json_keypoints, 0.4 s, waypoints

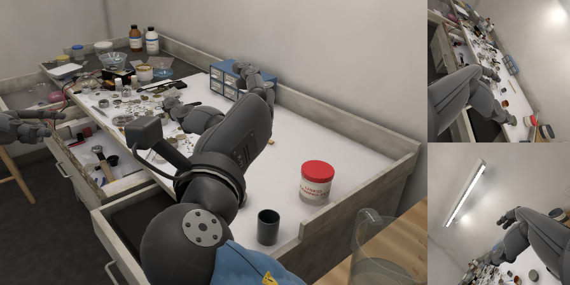R 451 121 387, 24 97 -1, 95 -23 21, 78, tips 17 0 124, 28 93 125, 6 94 125, -17 94 121. L 334 490 217, 84 -52 -15, -47 -84 26, 56, tips 17 3 124, 28 -95 125, 6 -44 75, -13 -41 67. Camera 207 -216 567, 51 68 -52, 80 -60 -1
{"right": {"points": [422.4, 4.6, 387.4, 404.4, 132.4, 376.3, 497.2, 109.9, 397.2], "thumb": [17.1, -0.5, 123.8], "index": [27.8, 93.2, 124.9], "middle": [5.6, 94.3, 124.6], "ring": [-16.8, 94.3, 121.1]}, "left": {"points": [233.2, 552.3, 235.9, 316.1, 458.0, 227.4, 352.0, 521.9, 207.6], "thumb": [16.8, 2.9, 123.8], "index": [28.0, -95.1, 125.1], "middle": [5.6, -44.1, 75.1], "ring": [-13.1, -40.5, 67.1]}}

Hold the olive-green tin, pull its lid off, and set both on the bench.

{"right": {"points": [434.3, 15.5, 289.8, 431.0, 144.7, 287.1, 520.7, 111.5, 295.5], "thumb": [17.1, 1.2, 124.0], "index": [27.7, 92.6, 125.0], "middle": [5.6, 92.0, 124.6], "ring": [-17.0, 93.0, 121.1]}, "left": {"points": [376.5, 503.1, 177.7, 449.1, 404.8, 150.7, 478.4, 461.3, 118.2], "thumb": [16.9, 0.5, 123.7], "index": [28.0, -92.7, 124.8], "middle": [5.6, -44.2, 75.0], "ring": [-12.9, -40.5, 67.1]}}
